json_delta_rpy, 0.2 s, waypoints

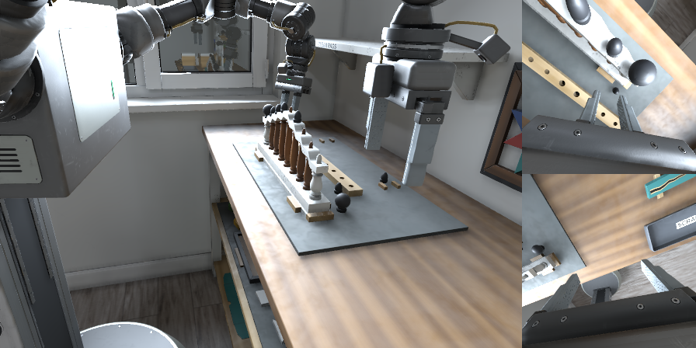R 577 -247 1035, 0 0 -100, 0 -100 0, 110. L 552 419 921, -15 -14 -98, -62 79 -2, 32. Base. Camera 372 -642 1187, 9 91 -41, 100 -8 3

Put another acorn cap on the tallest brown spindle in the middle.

{"right": {"position": {"x": 0.1, "y": -0.3, "z": -0.1}}, "left": {"position": {"x": -4.8, "y": 23.6, "z": -40.9}, "rotation": {"roll": 1.6, "pitch": -0.8, "yaw": -8.4}}}
